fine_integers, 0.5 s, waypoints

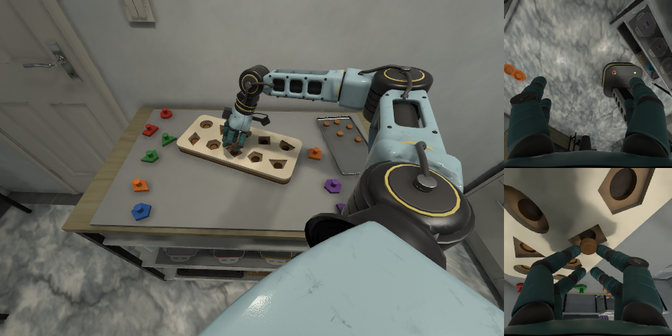R 509 -329 83, 21 30 -93, -82 58 1, 19, tips 18 -17 131, 19 19 131, -19 11 129, -19 -11 129. L 382 422 246, 0 0 -100, 0 -100 0, 112, tips 19 66 131, 19 -66 131, -19 -66 131, -19 66 131. Base. Head -43 51. Camera 109 -51 547, 46 -43 -78, -68 -73 0
50870,-32862,8251,-12853,24846,2535,1919,1836,-1688,13110,1857,1851,13107,-1857,1124,12922,-1857,-1066,12916,38217,42163,24596,31409,0,-32,11170,1855,6610,13105,1857,-6604,13106,-1857,-6603,13107,-1857,6614,13101,0,0,0,-7528,8919

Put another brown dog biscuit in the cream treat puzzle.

51357,-32272,8031,-12828,24793,2510,422,1836,-1388,13010,1857,1351,13007,-1857,1324,13022,-1857,-1266,13016,38160,42136,24647,31412,2,-14,11170,1855,6609,13105,1857,-6604,13106,-1857,-6603,13107,-1857,6614,13101,9,20,5,-7526,8919
